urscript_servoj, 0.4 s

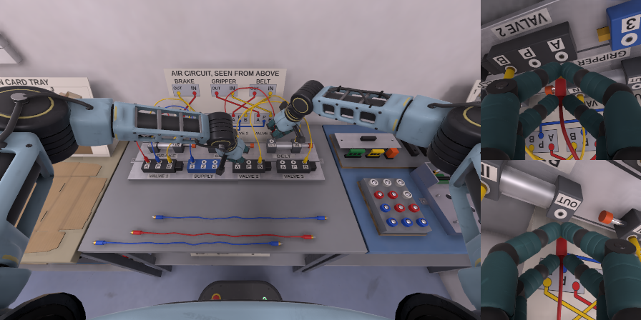R joints 91 31 -108 76 85 -50 -66, 634 -136 126, 37 18 -91, -42 91 1, 0, tips 19 -6 131, 19 6 131, -19 10 132, -19 -9 132. L joints 94 21 -113 95 -112 55 155, 535 17 110, 39 -14 -91, 34 94 0, 0, tips 19 6 131, 19 -6 131, -19 -10 131, -19 10 131. Torso joints 732. Base. Head 0 53. Camera 130 0 623, 60 0 -80, 0 -100 0
servoj([1.5849, 0.5476, -1.8841, 1.3260, 1.4887, -0.8793, -1.1573]) # right
rq_move(255) # right
set_thumb([0.019, -0.006, 0.131]) # right
set_index([0.019, 0.006, 0.131]) # right
set_middle([-0.019, 0.010, 0.132]) # right
set_ring([-0.019, -0.009, 0.132]) # right
servoj([1.6379, 0.3660, -1.9795, 1.6595, -1.9578, 0.9543, 2.6999]) # left
rq_move(255) # left
set_thumb([0.019, 0.006, 0.131]) # left
set_index([0.019, -0.006, 0.131]) # left
set_middle([-0.019, -0.010, 0.131]) # left
set_ring([-0.019, 0.010, 0.131]) # left
set_torso([0.732])
set_base([0.000, 0.000, 0.0000])
set_head([0.0007, 0.9247])

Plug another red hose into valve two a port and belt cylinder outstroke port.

servoj([1.5546, 0.5384, -1.9014, 1.3144, 1.4531, -0.8323, -1.1373]) # right
rq_move(254) # right
set_thumb([0.019, -0.005, 0.130]) # right
set_index([0.019, 0.002, 0.129]) # right
set_middle([-0.019, 0.002, 0.128]) # right
set_ring([-0.019, -0.001, 0.129]) # right
servoj([1.6195, 0.3538, -2.0053, 1.6425, -1.9939, 0.9230, 2.7202]) # left
set_thumb([0.019, 0.004, 0.129]) # left
set_index([0.019, -0.002, 0.129]) # left
set_middle([-0.019, -0.004, 0.129]) # left
set_ring([-0.019, 0.003, 0.129]) # left
set_torso([0.733])
set_base([0.000, 0.000, 0.0002])
set_head([0.0032, 0.9235])
